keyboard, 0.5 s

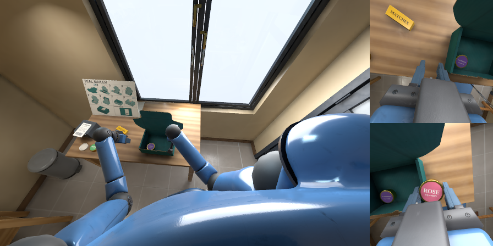R -51 746 374, 3 97 26, 99 0 -11, 57. L -384 725 365, 4 94 34, 99 0 -11, 32. Base. Camera 862, 0 82 57, 100 0 0

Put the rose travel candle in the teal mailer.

R> a80 s11 x4
